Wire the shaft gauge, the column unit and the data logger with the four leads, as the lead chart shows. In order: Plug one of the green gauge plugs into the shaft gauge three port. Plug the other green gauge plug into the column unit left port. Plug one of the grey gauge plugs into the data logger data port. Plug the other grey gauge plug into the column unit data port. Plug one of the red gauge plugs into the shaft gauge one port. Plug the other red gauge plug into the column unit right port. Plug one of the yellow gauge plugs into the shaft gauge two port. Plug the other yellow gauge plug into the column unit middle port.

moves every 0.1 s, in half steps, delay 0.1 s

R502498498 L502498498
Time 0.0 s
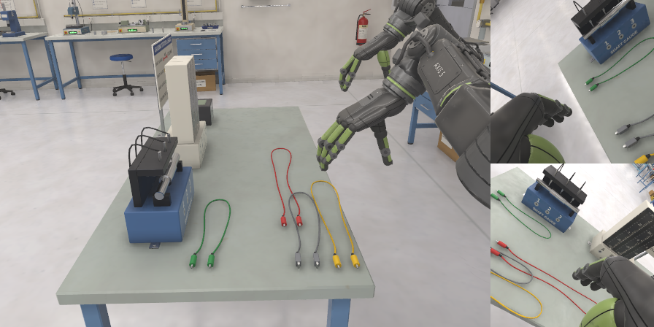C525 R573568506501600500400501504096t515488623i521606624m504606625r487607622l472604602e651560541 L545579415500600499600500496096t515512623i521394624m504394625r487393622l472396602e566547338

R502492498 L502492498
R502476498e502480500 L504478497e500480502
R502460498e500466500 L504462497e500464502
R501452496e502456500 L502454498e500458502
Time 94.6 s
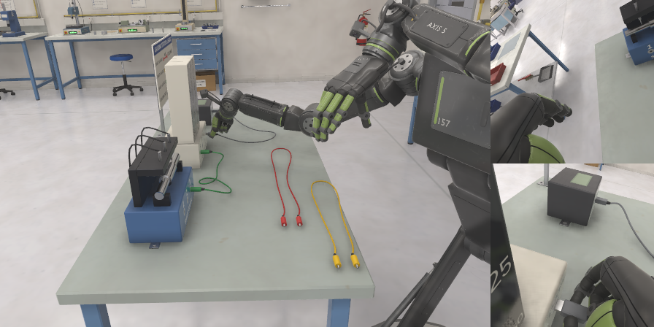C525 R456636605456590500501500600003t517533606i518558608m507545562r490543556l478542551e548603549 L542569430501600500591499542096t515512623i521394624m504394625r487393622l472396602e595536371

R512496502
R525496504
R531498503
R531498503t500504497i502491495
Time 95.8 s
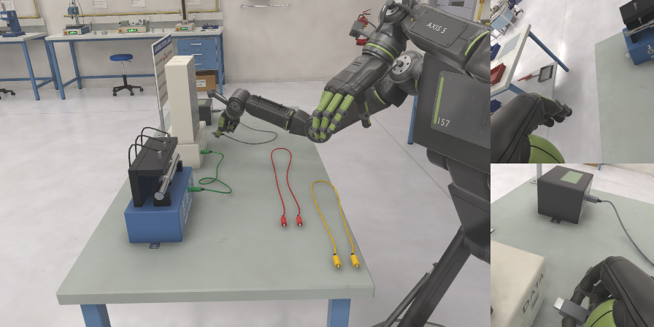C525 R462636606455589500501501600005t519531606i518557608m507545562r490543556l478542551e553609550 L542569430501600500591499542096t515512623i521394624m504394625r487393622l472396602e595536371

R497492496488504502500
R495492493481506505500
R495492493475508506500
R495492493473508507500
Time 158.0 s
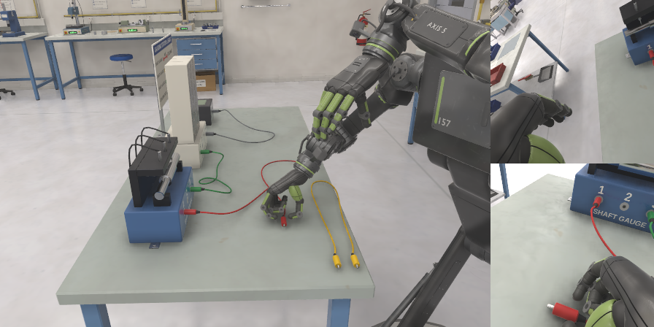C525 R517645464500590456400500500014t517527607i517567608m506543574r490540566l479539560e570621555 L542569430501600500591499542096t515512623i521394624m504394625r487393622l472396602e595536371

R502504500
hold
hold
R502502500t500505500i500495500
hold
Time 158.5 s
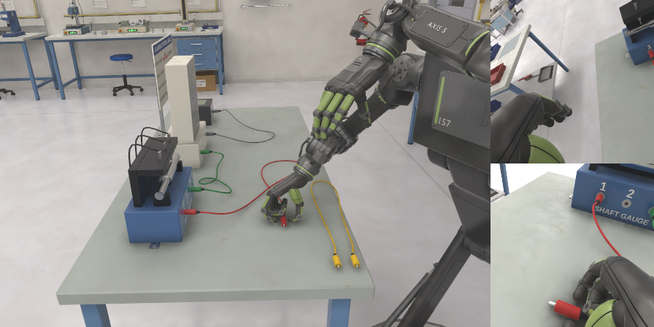C525 R517647464500590456400500499013t517527606i517567608m506543574r490540566l479539560e570621554 L542569430501600499591499542096t515512623i521394624m504394625r487393622l472396602e595536371

Ri500495500
R504500497t500502500i501495500
R504498497i501495500
Rt500502500i501495500
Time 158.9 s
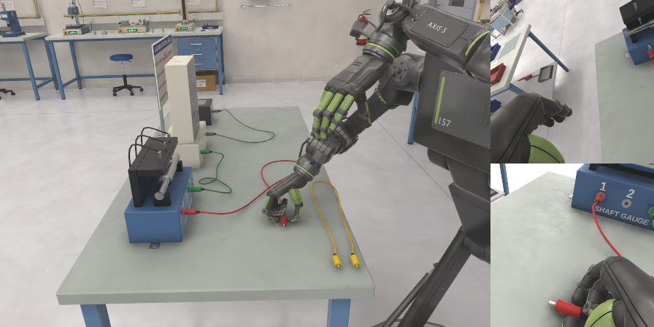C525 R517647464500590456400500500006t518532606i518562608m506543574r490540566l479539560e570621554 L542569430501600500591499542096t515512623i521394624m504394625r487393622l472396602e595536371

R502498498t500503500i500495500
Rt500500499i500499499
R504500497t500503498i500496497m500500498r500500498l500500499
Rt501505497i501494496m500500497r500500497l500500497
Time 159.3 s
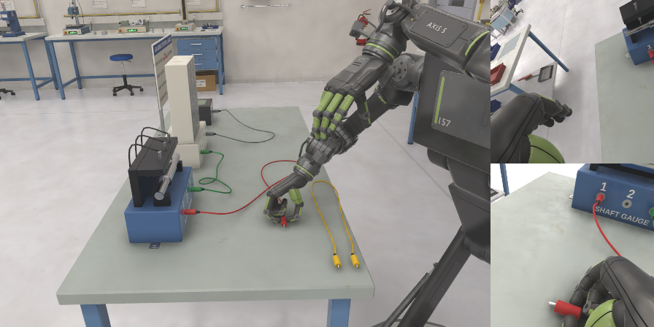C525 R517647464500590456400500499003t517532606i518558608m506543574r490540566l479539560e570621554 L542569430501600500591499542096t515512623i521394624m504394625r487393622l472396602e595536371

Rt501503499i501497498m500500497r500500497l501500497
Rt500501500i500498499m500500497r500500497
Rm500500497r500500497l501501498
R502494500t500503498i501496498m500500497l500500498
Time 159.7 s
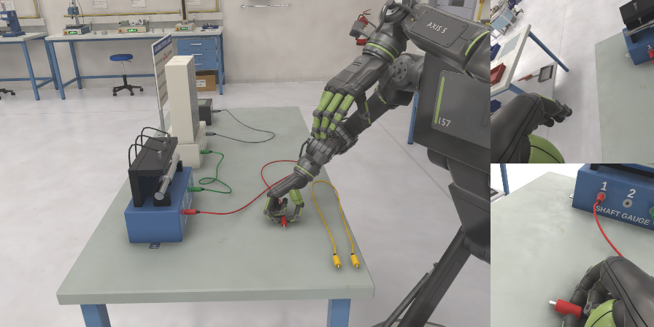C525 R517647464500590456400500499002t518534606i519558607m506543570r490540562l479539557e570622554 L542569430501600500591499542096t515512623i521394624m504394625r487393622l472396602e595536371

R502486500i501495498m500500497r500500497l500500498
R502474500500504500500t500505498i501493498m500500497l500500498
R503462504500506500500m500500497r500501497l500501498
R497458517500508500500m500500497l500501498
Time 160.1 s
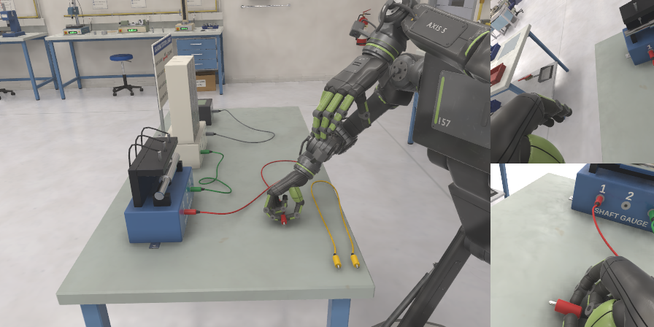C525 R517645464500590456400500501002t518534605i518558608m506544566r490540559l479540554e570621554 L542569430501600500591499542096t515512623i521394624m504394625r487393622l472396602e595536371

R489460534500514500500m500501498
R483470557500522498500
R476482579500528498500m500501499r500501499l500501499
R471490594498532500500e519472554
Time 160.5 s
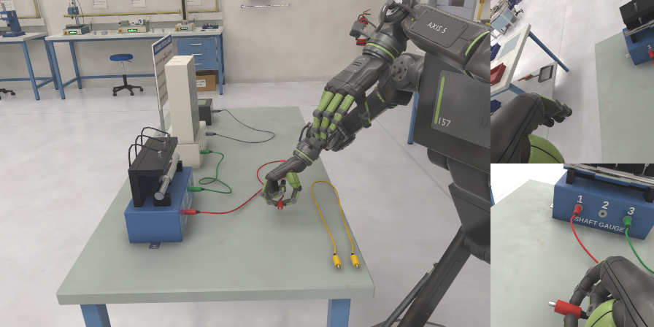C525 R514637471495590456401501511002t518534606i518558608m506544563r490541557l478541552e569619557 L542569430501600500591499542096t515512623i521394624m504394625r487393622l472396602e595536371

R468492601498534500500e524468557
R466494601498534498500i501494496r499502499e525470551
R466494601500536498500e523472543
R468496601500536498500e523474539
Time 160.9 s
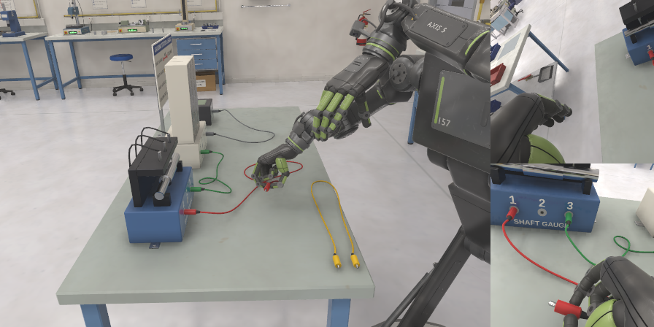C525 R507635493486589457406502535002t518534606i518558608m506545563r490542556l478542551e574613568 L542568430501600500591499542096t515512623i521394624m504394625r487393622l472396602e595536371

R468494601500534498500e522474535
R468494601500534498500e521478529
R468494601500536500500e518482523
R468496601500536500500e515486518
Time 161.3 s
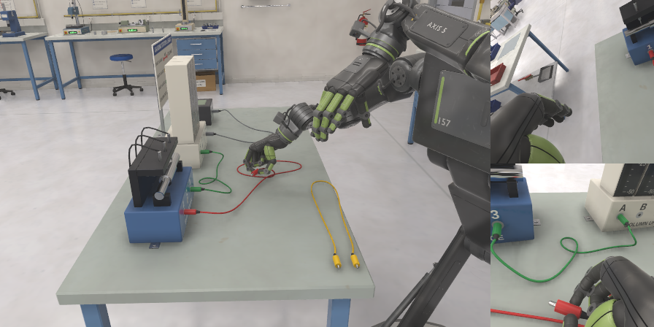C525 R499635515476589461419504558002t518534606i518558608m506545563r489543556l478542551e579607576 L542569430501600500591499542096t515512623i521394624m504394625r487393622l472396602e595536371

R468494601500534498500e510490513
R468492599498534498500i501494497e505492507
R468494599498534498500e503494506
R468494599500536498500e494492503
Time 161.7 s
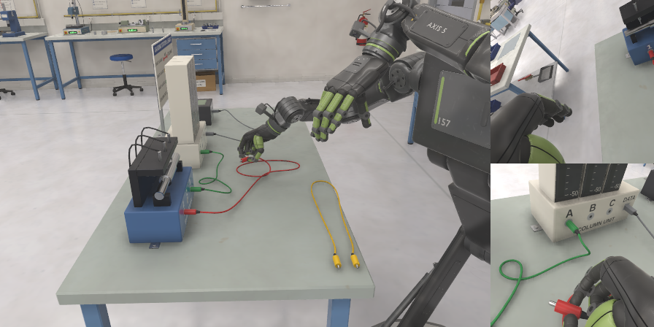C525 R491634537468589468437505577002t518534606i518558608m506545563r489543556l478542551e582604579 L542569430501600500591499542096t515512623i521394624m504394625r487393622l472396602e595536371

R468494599500536498500e488492500
R468494599500534500500i501493496e486492498
R468494599500534500500e481490497
R467494597500534498500t500507497i501492496e473488496
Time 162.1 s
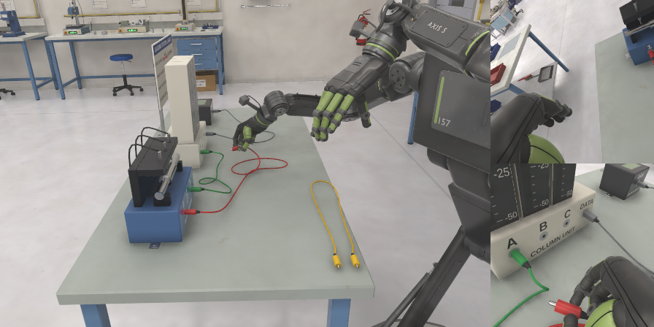C525 R483633560462589476459507591002t518534606i518558608m506545563r489543556l478542551e580603580 L542569430501600500591499542096t515512623i521394624m504394625r487393622l472396602e595536371

R467494595500534498500t501508496i502491495e466486493
R464496587500532500500t501510495i502490494e460486488
R459498572500528500500t501511494i502489493
R457504548500524500500t501512494i502488493
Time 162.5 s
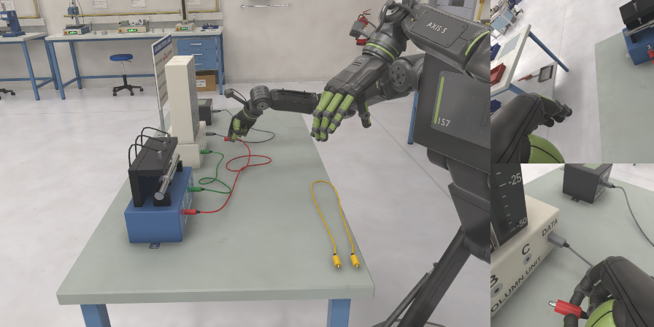C525 R474633581458590486483508598002t518534606i518557608m506545563r489543556l478542551e574600578 L542569430501600499591499542096t515512623i521394624m504394625r487393622l472396602e595536371

R459510525500516500500
R467510507500510500500
R478506500500506500500
R487502496t501510495i501489494
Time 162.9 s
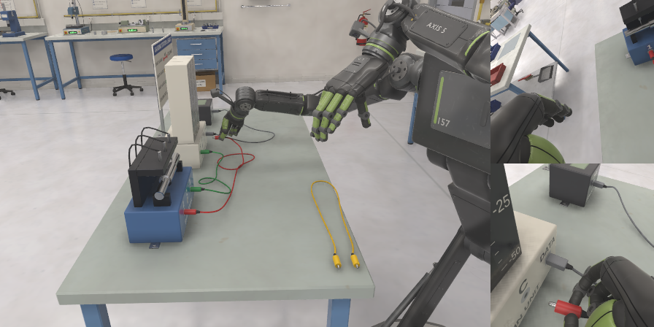C525 R465635589457590491496508600001t517534606i519557608m506545563r489543556l478542551e564599572 L541569430501600499591499542096t515512623i521394624m504394625r487393622l472396602e595536371

Rt501506497i500493496
Rt501504498i501494497
hold
hold
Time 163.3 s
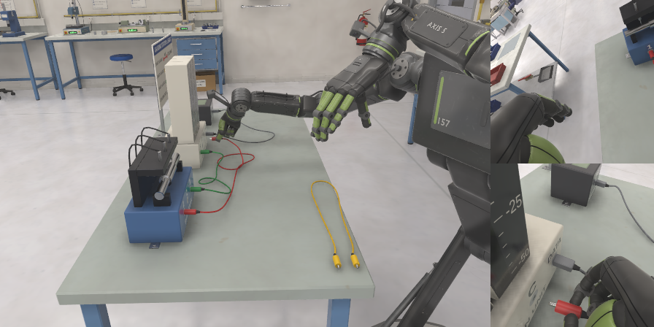C525 R463636589457590492498508600002t517534606i518558608m506545563r489543556l478542551e562599570 L542569430501600500591499542096t515512623i521394624m504394625r487393622l472396602e595536371

hold
hold
R504496497
R504494497
hold
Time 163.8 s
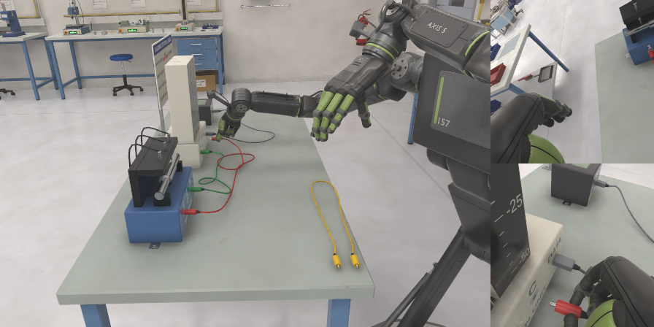C525 R463636589457590491497508600002t518534606i519558608m506545563r489543556l478542551e562599570 L542569430501600500591499542096t515512623i521394624m504394625r487393622l472396602e595536371

hold
hold
R496498499500502500500
R489498498500506500500
R485500496
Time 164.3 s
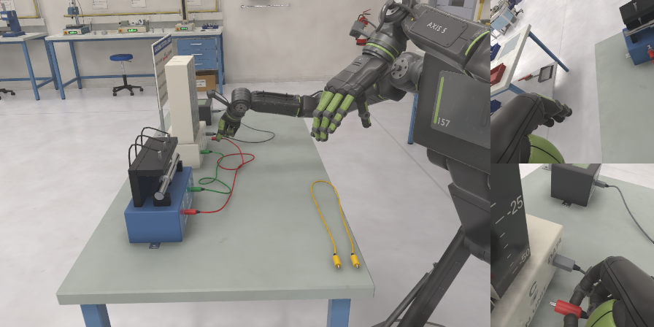C525 R463636589457590492498508600002t518534606i519558608m506545563r489543556l478542551e561599570 L542569430501600499591499542096t515512623i521394624m504394625r487393622l472396602e595536371

R483498497500504500500
R485496496
R489496498
R494496499
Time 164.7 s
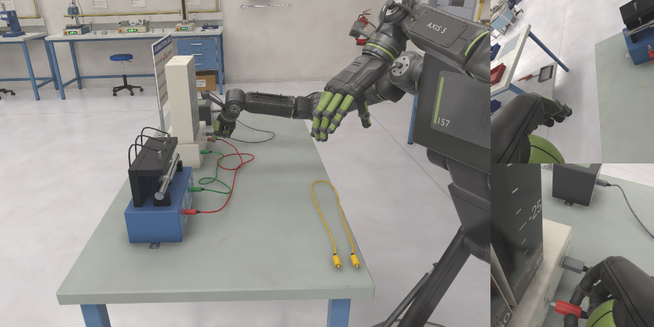C525 R459636588457590493501509600002t518534606i519558608m506545563r489543556l478542551e556599566 L541569430501600500591499542096t515512623i521394624m504394625r487393622l472396602e595536371

hold
R500496498t500506497i501493496
R500498498t501507497i502491496
Rt501508496i502490495
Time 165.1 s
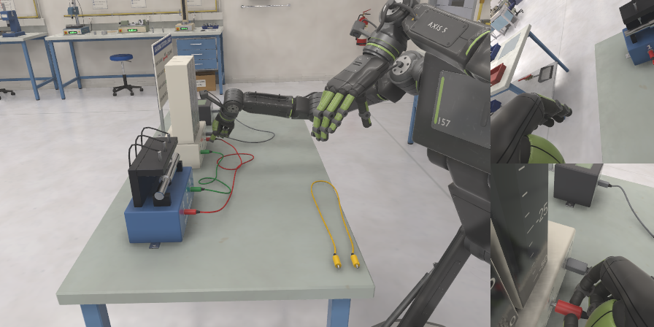C525 R458636589457590493501508600002t517534606i518558608m506545563r489543556l478542551e555598565 L542568430501600499591500542096t515512623i521394624m504394625r487393622l472396602e595536371

Rt501510495i502489494
Rt501511494i502488493
Rt502512494
R499496496t502515492i503484490
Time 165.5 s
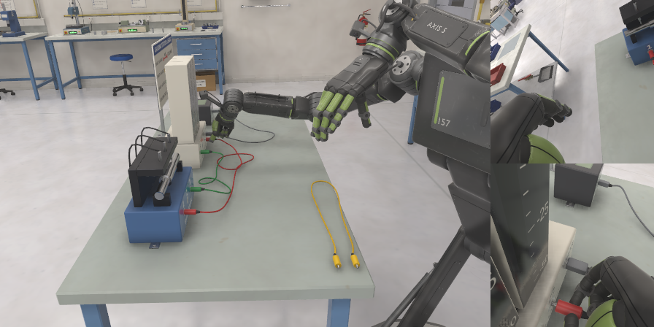C525 R458636589457590493501508600001t517535605i519557608m506545563r489543556l478542551e555598564 L542569430501600499591499542096t515512623i521394624m504394625r487393622l472396602e595536371

R493496495500502500500t503522486i504478483
R489496494500504500500
R487496492500506502500t505523485i505477483
R488496490500508502500
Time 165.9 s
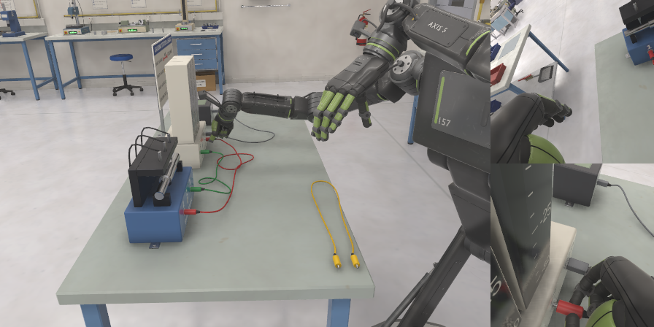C525 R457636589457590494504508600001t516535605i519557607m506545563r489543556l478542551e553598563 L542568430501600499591500542096t515512623i521394624m504394625r487393622l472396602e595536371

R486494490500508500500
R484494490500508500500
R484494490500508502500
R486496490500508502500
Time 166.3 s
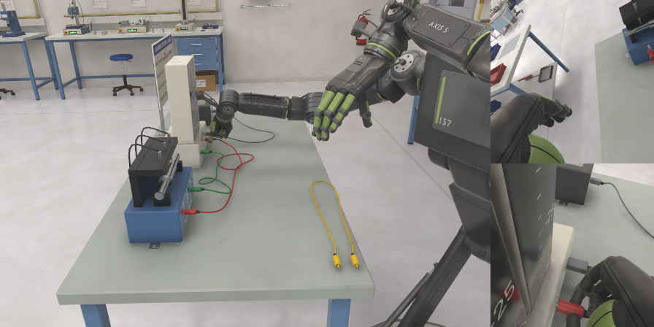C525 R456636588457590497510508599000t516536605i518557607m506545563r489543556l478542551e550597559 L542568430501600499591500542096t515512623i521394624m504394625r487393622l472396602e595536371

R486494488500506502500
hold
R484494488
hold
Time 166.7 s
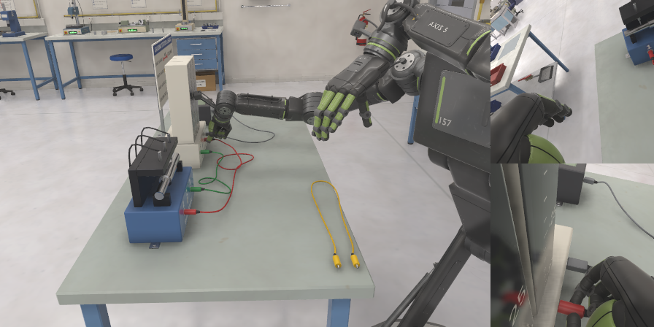C525 R456636588456590500516508598000t515536605i518558607m506545563r489543556l478542551e549597557 L542568430501600499591500542096t515512623i521394624m504394625r487393622l472396602e595536371

R482494489
hold
hold
hold
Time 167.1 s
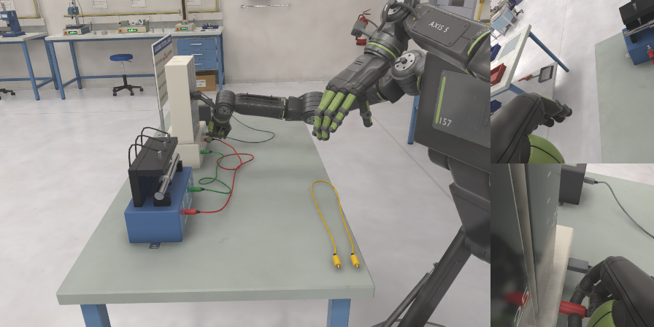C525 R455636588457590500516508598000t514536604i518558607m506545563r489543556l478542551e548597557 L542568430501600499591500542096t515512623i521394624m504394625r487393622l472396602e595536371

R502500500
R504500501t505517490i504481488
Rt501506497i501493497
Rt499499500i500501500
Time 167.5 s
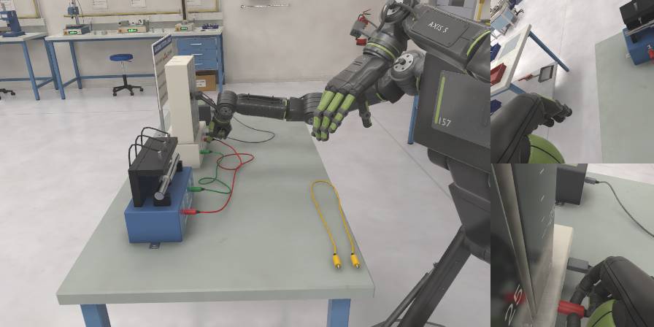C525 R455636588456590499515508599000t515536605i518558608m506545563r489543556l478542551e549597558 L542569430501600499591499542096t515512623i521394624m504394625r487393622l472396602e595536371

Rt499497500i500502500
Rt500495500i500504500
Rt502493501i500505499m500499505r500498504l501498502
Rt503496501i499504499m500499506r500499503l501497503
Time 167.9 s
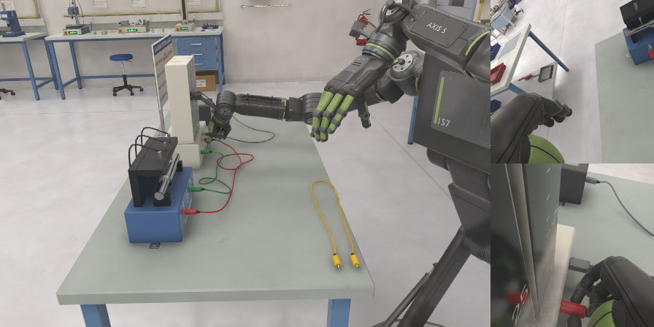C525 R455636588456590499515508599005t514533605i518561608m506545563r489543556l478542551e549597558 L541569430501600500591499542096t515512623i521394624m504394625r487393622l472396602e595536371

Ri499502500m500500506r500498507l501498505
R506494499t501497501i499503501m500500506r500500504
R510490500m500500505r500500504
R516486499i500502500m500500504l500500502
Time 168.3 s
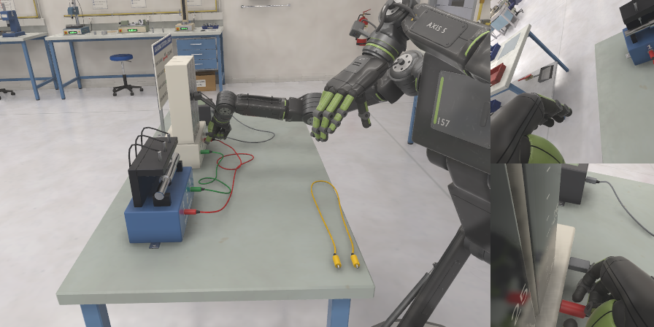C525 R455636588456590499515508599011t517528606i517566608m506544570r490541562l479539556e549597558 L542569430501600500591499542096t515512623i521394624m504394625r487393622l472396602e595536371

R526480496500498500500m500500502r500500502
R535476488500496500500r500500502l500500502
R546478470500494500500
R553482453500492502500t501500500r500499501l501500501
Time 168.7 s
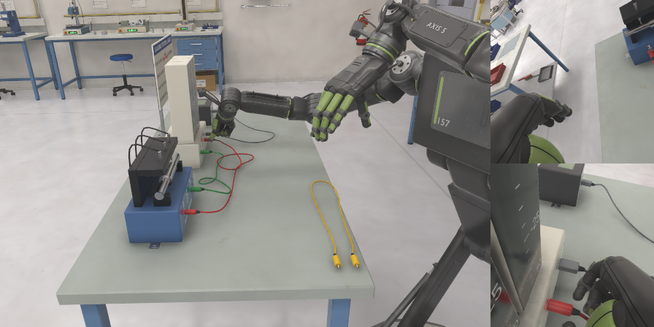C525 R460633587456590499513508599015t517526606i517568608m506544574r490541565l478539558e554599563 L542569430501600500591499542096t515512623i521394624m504394625r487393622l472396602e595536371

R556490434502490502500
R558496420502490500500e535522515
R558500411500488500500e530522509
R558502409500488500500e527524504
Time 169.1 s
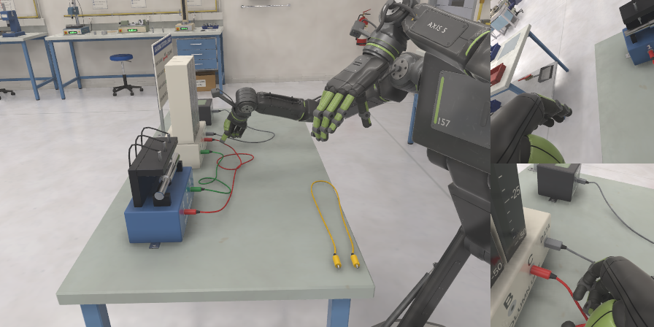C525 R471631573455589497506507600015t517526606i517568608m506544574r490540566l479539559e563604568 L542569430501600500591499542096t515512623i521394624m504394625r487393622l472396602e595536371

R558502409502488500500e521524494
R558502409502488502500e516524489
R558502409500488502500e514524488
R558504409500488500500e510526484
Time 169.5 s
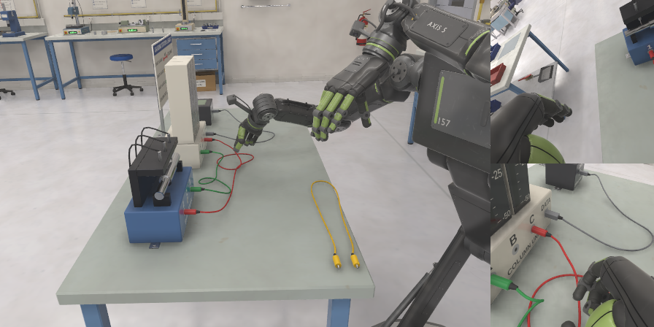C525 R483632554455589494497506600015t517526606i517568608m506544574r490540566l479539559e569609568 L542568430501600500591499542096t515512623i521394624m504394625r487393622l472396602e595536371

R556502410502484502500e507524483
R558502409502480502500e507522481
R558502409502476502500e507520483
R556502412503474504500e505518483
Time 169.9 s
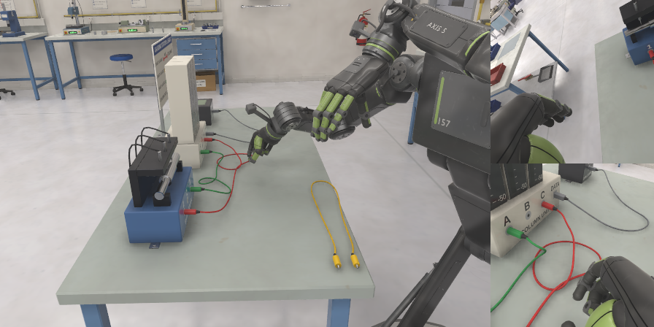C525 R495633534455588489485504599015t517526606i517568608m506544574r490540566l479539559e571614565 L542569430501600500591499542096t515512623i521394624m504394625r487393622l472396602e595536371

R550500423503476504500e501516484
R541498430503478504500e476478504
R538498433502478502500e445434525
R539498439502480502500e431416522
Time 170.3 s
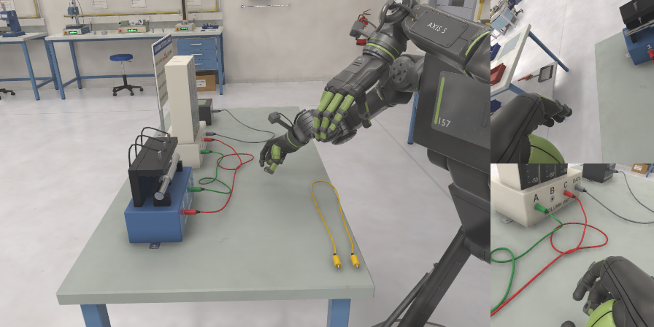C525 R506633516455588483468502595015t517526606i517568608m506544574r490540566l479539559e570615563 L542569430501600500591499542096t515512623i521394624m504394625r487393622l472396602e595536371

R539500441502482502500e430422505
R539500441502480502500e431428487
R539500439502480502500e431432473
R539498439502480502500e430434459
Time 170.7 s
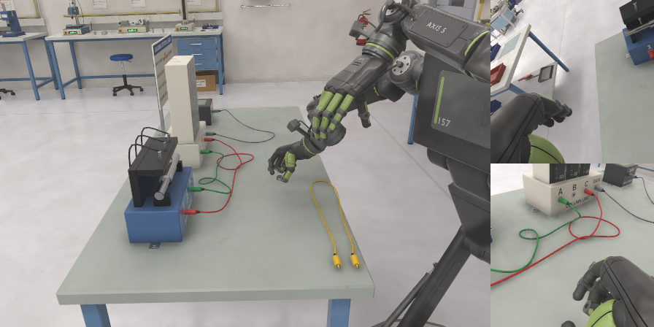C525 R514634503457587478454500589015t517526606i517568608m506544574r490540566l479539559e555599564 L541569430501600499591499542096t515512623i521394624m504394625r487393622l472396602e595536371

R540498437502478502500e434440444
R547502429504474501500e437448427
R550502423505470503500e442454416
R549500425505466505500e456468416
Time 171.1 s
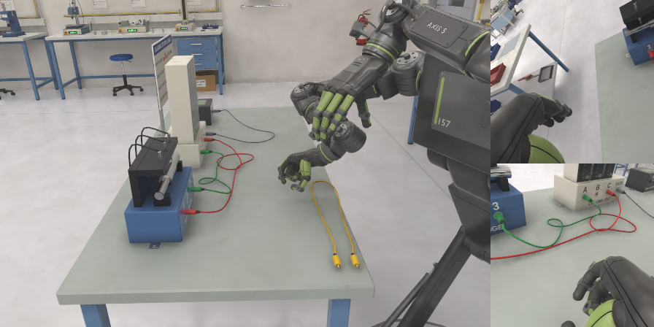C525 R523635488459587473440497580015t517526606i517568608m506544574r490540566l479539559e540586552 L542569430501600499591499542096t515512623i521394624m504394625r487393622l472396602e595536371

R549502427505464503500e469482422
R549502429505464503500e480494426
R547500429505464503500e487502431
R545500428507464503500e491504431
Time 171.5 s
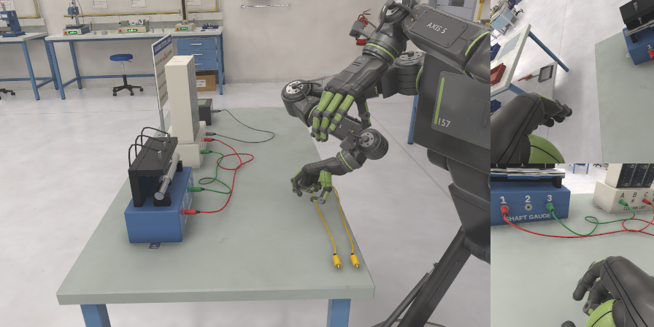C525 R533636472465587466422493562015t517526606i517568608m506544574r490540566l479539559e532582534 L542569430501600500591499542096t515512623i521394624m504394625r487393622l472396602e595536371

R545502428505464503500e493504434
R547500427505462503500e498502436
R547500429505462503500e500500439
R545500430505464505500e502496437
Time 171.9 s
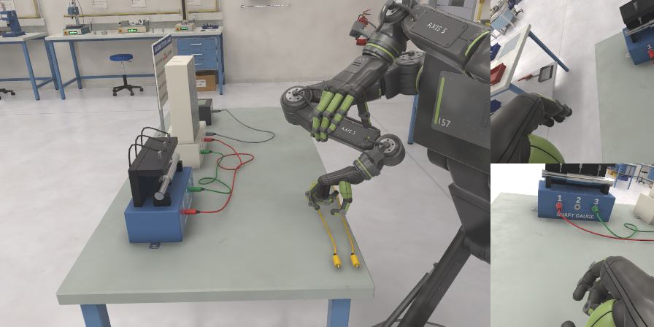C525 R543636456473588460408489538015t517526606i517568608m506544574r490540566l479539559e531583519 L542569430501600500591499542096t515512623i521394624m504394625r487393622l472396602e595536371

R544502432505466505500e502494439
R539502439503468504500e506492448
R532500448502474502500e504490461
R525498466502482502500
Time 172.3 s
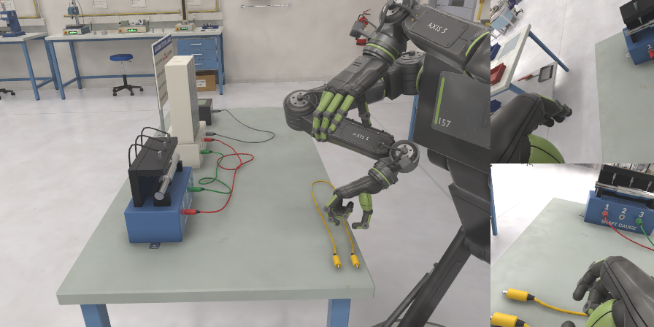C525 R552637441481588457402485512015t517526606i517568608m506544574r490540566l479539559e531582506 L542569429501600500591499542096t515512623i521394624m504394625r487393622l472396602e595536371

R515498481502488502500
R507498493
hold
hold
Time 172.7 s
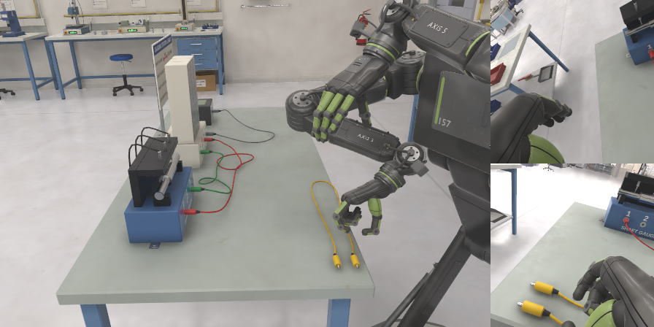C525 R556637436484589457401483502015t517526606i517568608m506544574r490540566l479539559e532581501 L542569429501600500591499542096t515512623i521394624m504394625r487393622l472396602e595536371

hold
hold
R502500502
R501500504
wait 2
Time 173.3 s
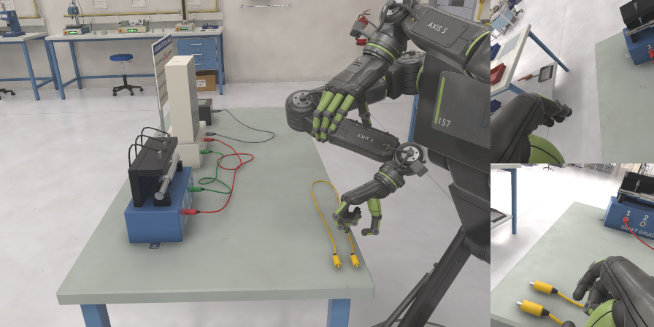C525 R555637436484589457401484503015t517526606i517568608m506544574r490540566l479539559e532581502 L542569429501600500591499542096t515512623i521394624m504394625r487393622l472396602e595536371

hold
R500502490500498500500
R498506476
R495514460500494498500
